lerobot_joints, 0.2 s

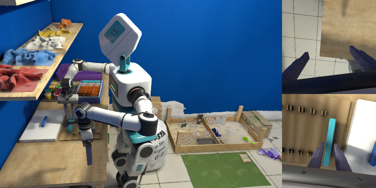R joints 91 35 -92 107 -90 88 -3, 426 -124 89, 0 0 -100, 97 -26 0, 30. L joints 130 73 -122 117 -77 90 -139, 380 350 162, 0 0 -100, 0 -100 0, 128. Torso joints 389. Base. Camera 462 1201 956, -35 -81 -47, -93 37 5
{"right_j1.pos": 91.2, "right_j2.pos": 35.2, "right_j3.pos": -92.4, "right_j4.pos": 107.4, "right_j5.pos": -89.5, "right_j6.pos": 88.0, "right_j7.pos": -3.1, "right_grip.pos": 24, "left_j1.pos": 129.7, "left_j2.pos": 72.6, "left_j3.pos": -122.4, "left_j4.pos": 116.9, "left_j5.pos": -77.5, "left_j6.pos": 90.3, "left_j7.pos": -138.9, "left_grip.pos": 100, "t1.pos": 388.7, "forward.pos": 0.0, "left.pos": 0.0, "turn_left.pos": 0.0}

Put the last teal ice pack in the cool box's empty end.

{"right_j1.pos": 90.7, "right_j2.pos": 35.5, "right_j3.pos": -92.7, "right_j4.pos": 107.4, "right_j5.pos": -90.1, "right_j6.pos": 87.5, "right_j7.pos": -3.2, "right_grip.pos": 24, "left_j1.pos": 129.7, "left_j2.pos": 72.6, "left_j3.pos": -122.3, "left_j4.pos": 116.9, "left_j5.pos": -77.5, "left_j6.pos": 90.3, "left_j7.pos": -138.9, "left_grip.pos": 100, "t1.pos": 388.6, "forward.pos": 0.0, "left.pos": 0.0, "turn_left.pos": 0.0}
